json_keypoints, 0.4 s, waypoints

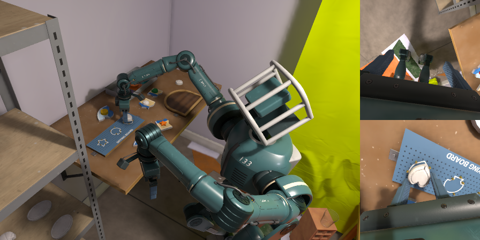R 456 -504 884, 0 0 -100, 22 98 0, 46. L 461 21 1022, 0 0 -100, 0 -100 0, 110. Base. Camera 589 572 1765, -29 -71 -64, -95 31 7
{"right": {"points": [456.1, -503.5, 1004.1, 449.3, -535.9, 884.1, 463.5, -471.6, 884.1]}, "left": {"points": [461.2, 21.0, 1141.7, 460.9, -44.0, 1021.7, 460.9, 86.0, 1021.7]}, "base": [0.0, 0.0, 0.000]}

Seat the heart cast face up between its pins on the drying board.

{"right": {"points": [456.4, -503.5, 991.4, 449.8, -533.7, 871.5, 463.2, -473.6, 871.4]}, "left": {"points": [461.1, 21.1, 1141.7, 460.8, -43.9, 1021.7, 460.8, 86.1, 1021.7]}, "base": [0.0, -0.3, 0.000]}
